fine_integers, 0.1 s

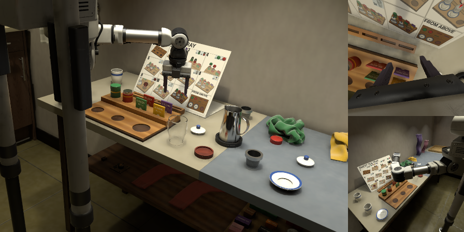R 770 32 113, 13 8 -99, 51 -86 0, 72. Base. Camera -327 -719 611, 75 51 -42, 59 -80 7
77039,3199,11299,-29793,-8093,-2347,7208,0,0,0

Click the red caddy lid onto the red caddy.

79242,-3296,10799,-29823,-8088,-2398,7208,-1,-3,0
